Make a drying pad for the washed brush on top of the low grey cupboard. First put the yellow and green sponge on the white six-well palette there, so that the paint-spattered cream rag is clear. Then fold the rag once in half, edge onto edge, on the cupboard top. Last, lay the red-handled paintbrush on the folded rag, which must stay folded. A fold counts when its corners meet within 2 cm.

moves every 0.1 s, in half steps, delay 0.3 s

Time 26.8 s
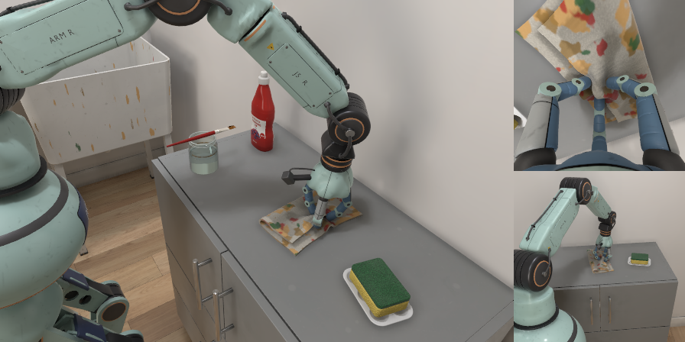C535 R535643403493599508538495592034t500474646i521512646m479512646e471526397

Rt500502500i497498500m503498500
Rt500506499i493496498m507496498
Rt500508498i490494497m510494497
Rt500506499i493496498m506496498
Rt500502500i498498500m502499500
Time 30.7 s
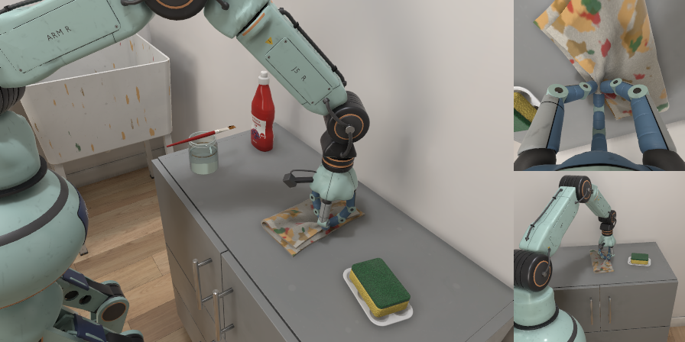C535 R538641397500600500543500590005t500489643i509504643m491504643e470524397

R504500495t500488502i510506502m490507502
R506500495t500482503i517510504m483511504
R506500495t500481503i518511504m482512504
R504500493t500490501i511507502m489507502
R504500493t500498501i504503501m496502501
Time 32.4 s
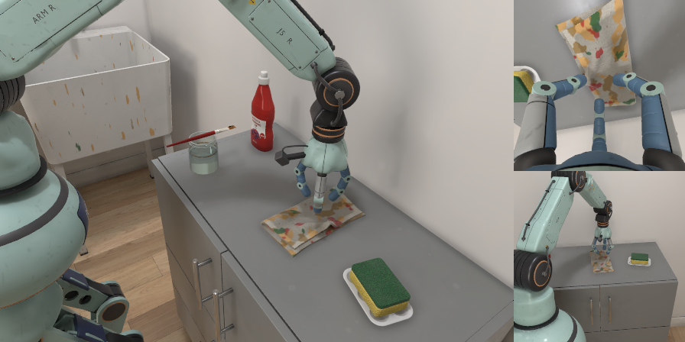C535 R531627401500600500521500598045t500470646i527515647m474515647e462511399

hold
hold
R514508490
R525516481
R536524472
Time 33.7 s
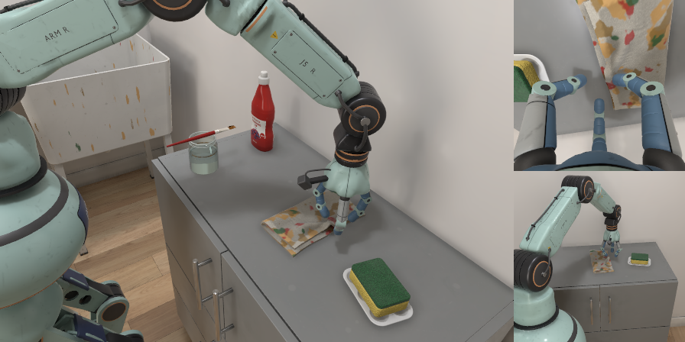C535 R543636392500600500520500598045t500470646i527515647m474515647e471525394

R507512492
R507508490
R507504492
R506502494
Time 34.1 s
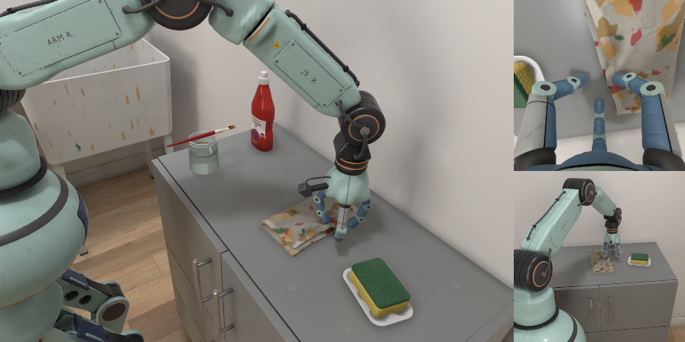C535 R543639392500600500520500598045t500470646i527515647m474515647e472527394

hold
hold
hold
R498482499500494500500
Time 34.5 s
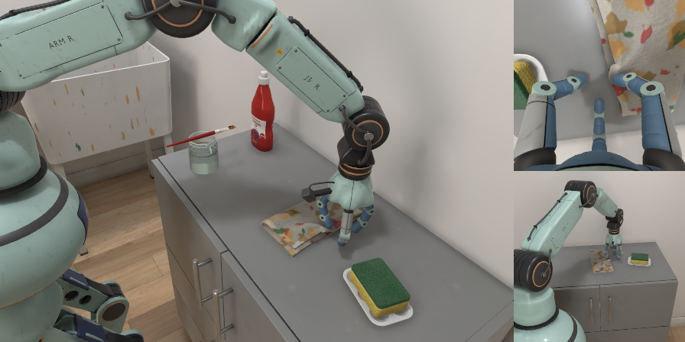C535 R545641390500600500520500598045t500470646i527515647m474515647e472529393

R495462503500486500500
R481448515500478500500
R466444529500474500500
R452454537499472502500
R447468542499474502500
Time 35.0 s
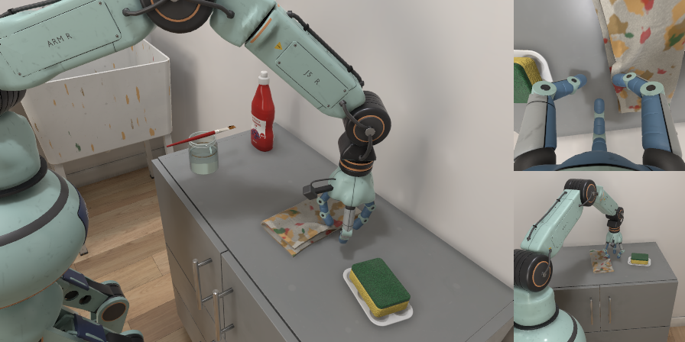C535 R544635390500600500513500599045t500470646i527515647m474515647e470523394

R458482533500480500500
R474488521500488500500
R486494510499494502500
R494498505
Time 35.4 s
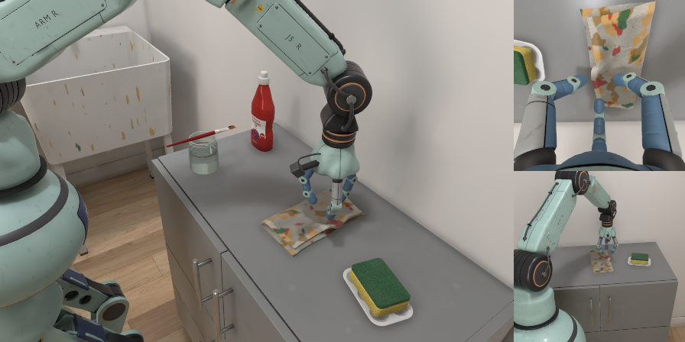C535 R534627398500600500494500600045t500470646i527515647m474515647e463511398

hold
hold
R500500500
hold
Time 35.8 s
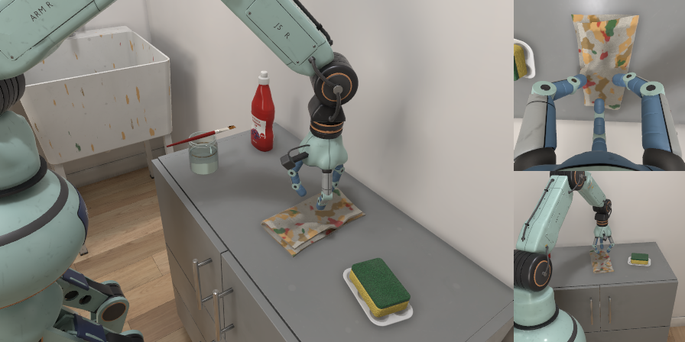C535 R531625401500600499489501599045t500470646i527515647m474515647e462510399

hold
Rt500492503i506503502m494504502
Rt500480504i520512504m479512504
Rt500460502i531518502m468519502
Rt500459498i537521497m463521497
Ri527515496m473515496
Rt500486497
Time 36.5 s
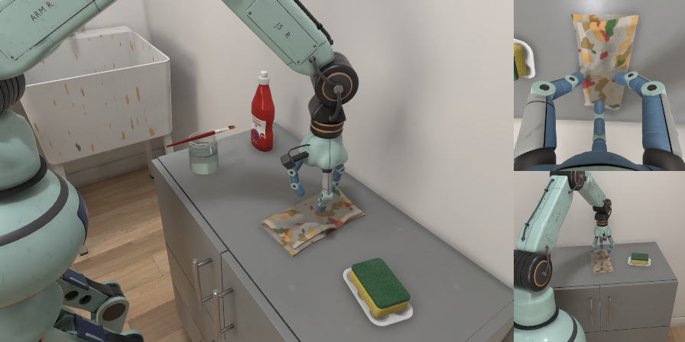C535 R531625401500600500489500599073t500456650i539522650m461522651e462510399

Rt500493498m495503498
hold
hold
R486494510500496500500t500506500i495497500m505498500
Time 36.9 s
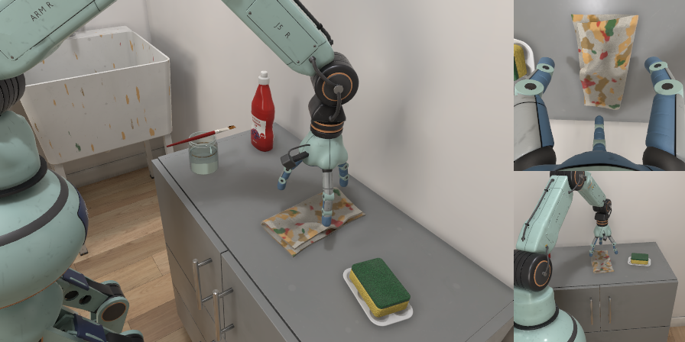C535 R531625401500600500489500599142t500420647i570540647m429540647e462510399

R471488524500492500500t500514500i490494500m510494500
R454480538500490500500i491495499m510494500
R444476545500488500500t500510499i491495499m509495499
R436472551500486500500t500506500i491495500m509495500
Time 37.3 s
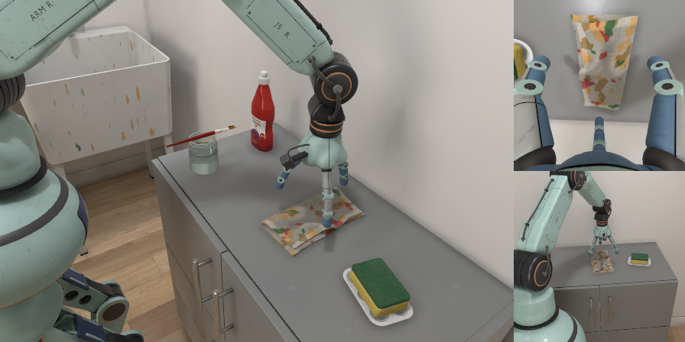C535 R530625401500600500488500599142t500418647i570540647m431540647e461509399

R434470555500486500500t500505500i490494500m510494500
R432472556501484503500t500505500i490494500m510494500
R429476557501484503500t500506500i490495500m510494500
R429480557500486500500t500508500i490495500m510494500
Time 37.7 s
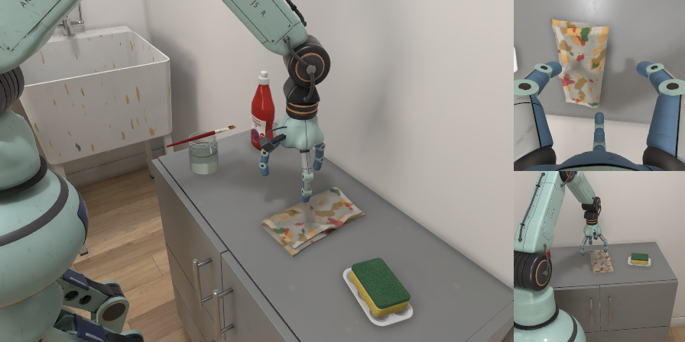C535 R517619412501600499478501598113t500434646i555532647m445532647e450497405

R429484557500486500500t500508500i490494499m510494498
R432488556501484503500t500509500i490494495m510494494
R429492557501484503500t500509500i490494491m510494490
R429498557499484502500t500509500i488493487m511494488
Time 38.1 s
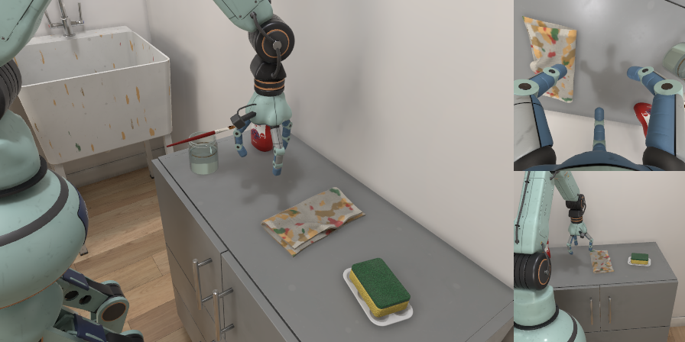C535 R503614423501600500468501595092t500441647i545526647m456525647e442491409

R429502557499484502500t500512494i490494490m510494491
R429506557502486501500t500512491i491495495m510495496
R429508557502486501500t500512488i493496499m507496499
R434508555501486503500t500511491
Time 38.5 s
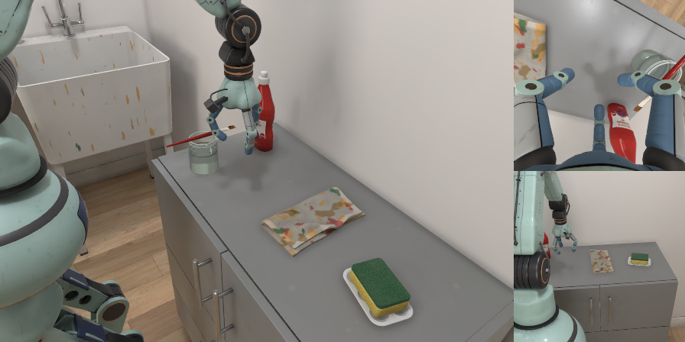C535 R485613437500600499455501590059t500454646i529516636m471516635e431485414

R443508549501488503500t500509495
R459506535500490500500t500506499
R472504521500494500500t500505500
R484502510t500494502i498499499m502499499
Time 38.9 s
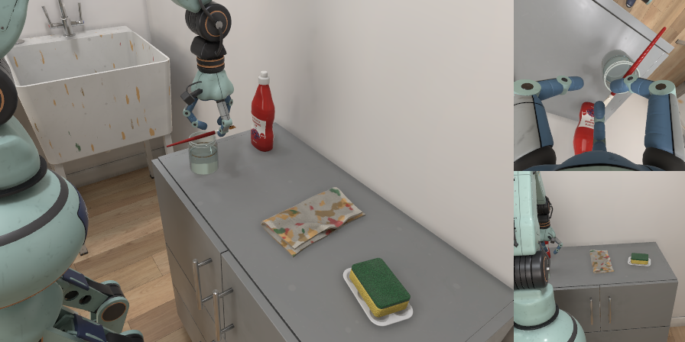C535 R471614450500600500446500584036t500470633i521512633m479512633e425484419

R494502506t500502500i499500500m501500500
Rt500503499
R499500502i501500500m499500500
R498500499500498500500
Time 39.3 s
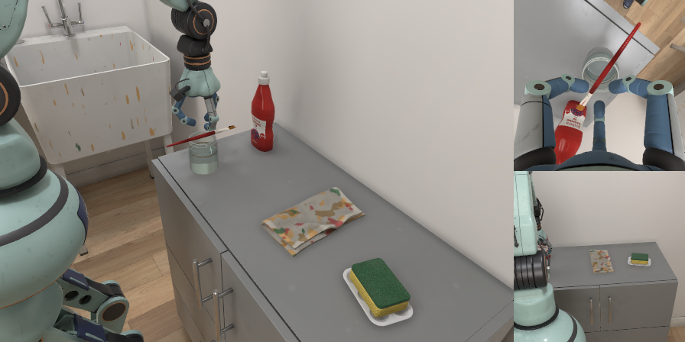C535 R465615454500600500443501582033t500472634i520511633m480511632e424484420

hold
hold
hold
R499514502500502500500
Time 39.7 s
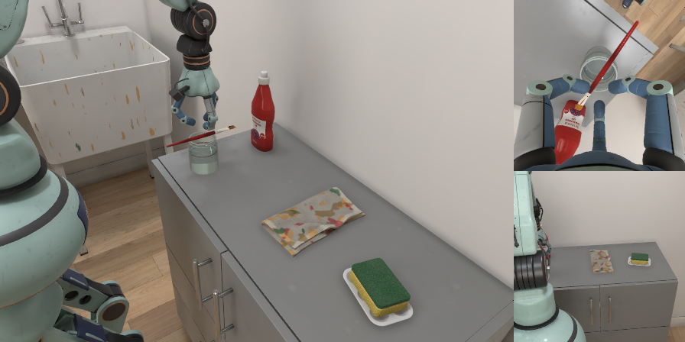C535 R465615454500600500443500582030t500476633i520511633m480511632e424484420

R499528504500504500500
R499534504
R499530502500502500500
R500524500
R501520498
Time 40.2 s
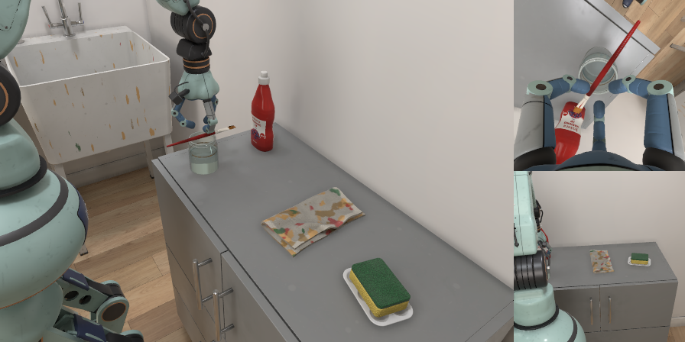C535 R465618454500600500444500583031t500476633i520511633m480511632e426485422

R501512498
R500504500
hold
Rm500501501
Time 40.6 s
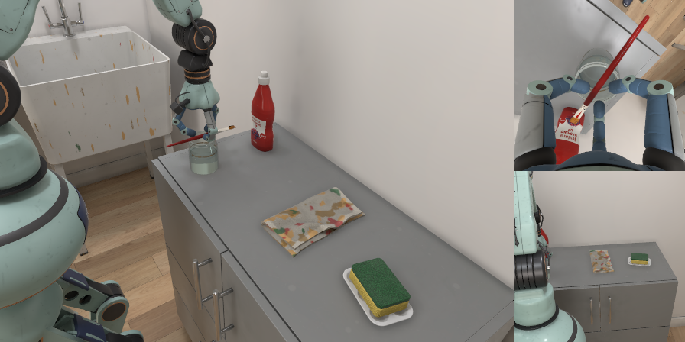C535 R465624455500600500444500583031t500476633i520511633m480511632e429488424

Rt500505500i495498500m504499501
hold
Rt500504500m504498501
Rt500504500i496497500m504497501
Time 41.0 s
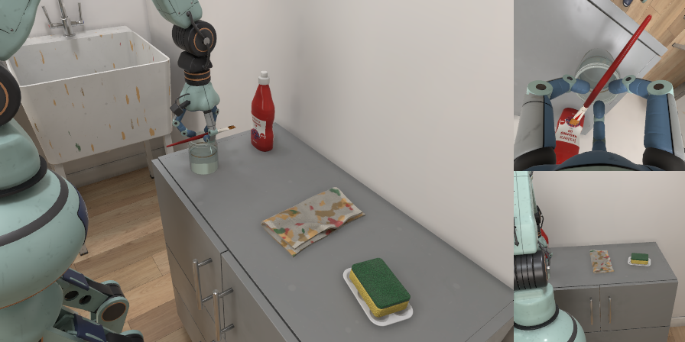C535 R465624455500600500444500583030t500477633i520511633m480511632e429488425

Ri496497500m504497500
Rt500504500i496497500m504497500
Rt500502500i495497500m505497500
Rt500499500i495497500
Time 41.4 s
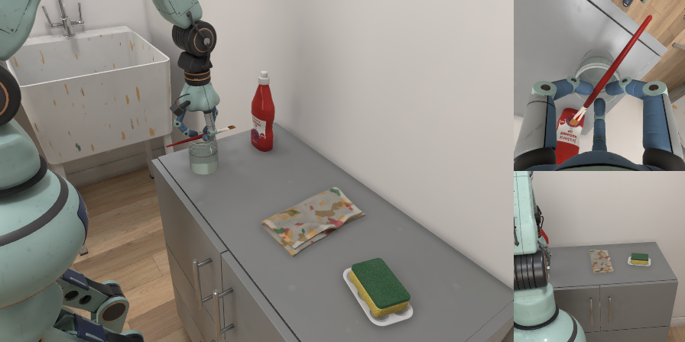C535 R465624455500600500444500583020t500482633i515509633m485509633e429488425

Ri495497499m505497499
Ri495497499m500500499
Rt500503499i499499499m501499499
Rt500506497i498498497m503498497
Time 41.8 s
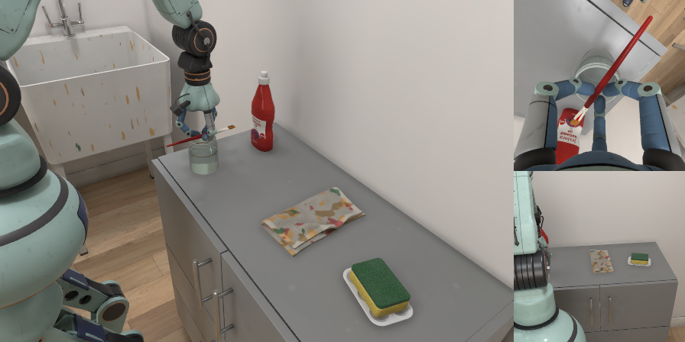C535 R465624455500600500444500583011t500483634i510506633m490506633e429488425

Rt500507496i496496496m506496496
Rt500507496i495496496m506495496
Ri495495496
hold
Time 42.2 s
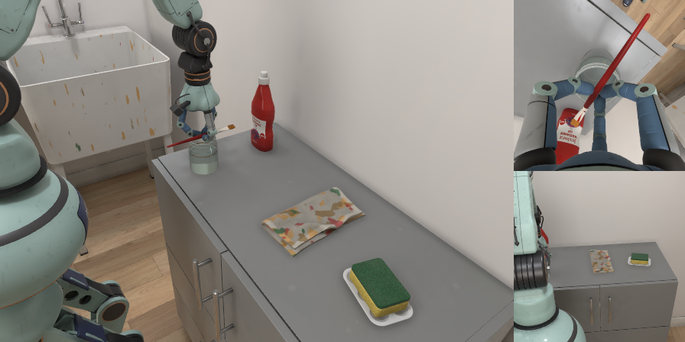C535 R465624455500600500444500583008t500483633i507505632m492506632e429488425

hold
R500486500
R503470497
R517462486500498500500
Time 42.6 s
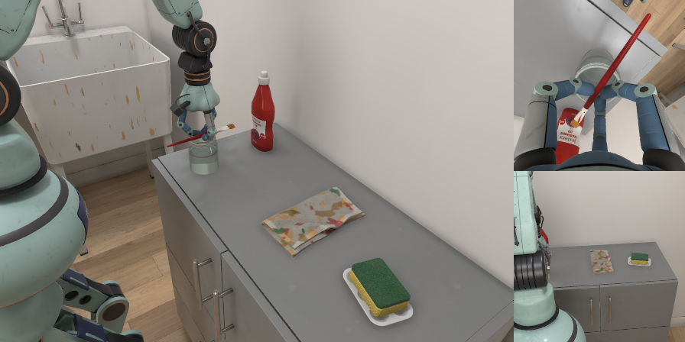C535 R465624455500600500444500583006t500484633i507505632m494505631e429488425

R536464474
R559478458500498500500t500507496i496495497m503495498
R576494445500498500500
R584504441500498500500
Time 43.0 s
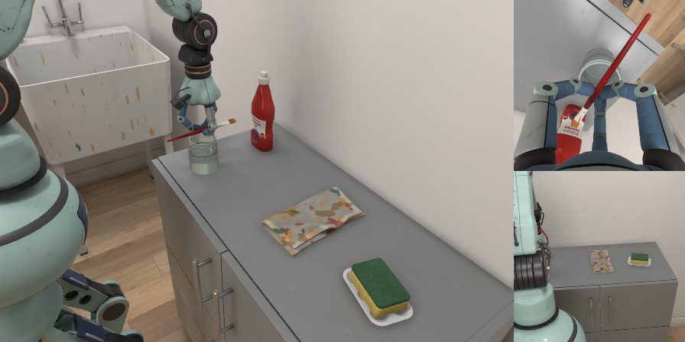C535 R467618453500600500444500583006t500484633i507505632m494505631e427485420

R587506437500496500500
R587512437
R587518437498498499500
R586526439498498499500
